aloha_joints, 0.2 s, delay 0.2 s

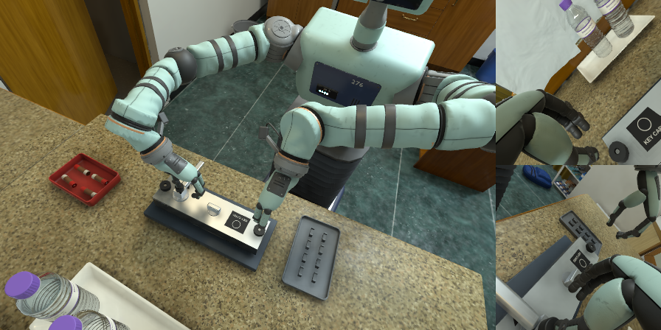R joints 87 55 -48 68 144 -105 -31, 619 -187 118, 1 -2 -100, -11 99 -2, 33, tips 12 15 105, 20 60 105, 5 60 105. L joints 132 40 -101 96 101 -82 117, 594 2 155, 1 0 -100, -100 -10 -1, 20, tips 12 -23 105, 20 -56 106, 5 -56 106. Torso joints 118. Base. Camera 852 72 646, -56 -27 -79, -52 85 8
[2.302, 0.700, -1.769, 1.668, 1.758, -1.424, 2.043, 0.25, 0.012, -0.023, 0.105, 0.020, -0.056, 0.106, 0.005, -0.056, 0.106, 1.518, 0.955, -0.837, 1.193, 2.508, -1.832, -0.541, 0.41, 0.012, 0.015, 0.105, 0.020, 0.060, 0.105, 0.005, 0.060, 0.105, 0.118, 0.000, 0.000, 0.000]

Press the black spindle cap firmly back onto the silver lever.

[2.305, 0.699, -1.767, 1.662, 1.763, -1.426, 2.038, 0.25, 0.012, -0.023, 0.105, 0.020, -0.056, 0.106, 0.005, -0.056, 0.106, 1.493, 0.956, -0.826, 1.173, 2.517, -1.830, -0.575, 0.32, 0.015, 0.023, 0.104, 0.020, 0.060, 0.105, 0.005, 0.060, 0.105, 0.117, 0.000, 0.000, 0.000]
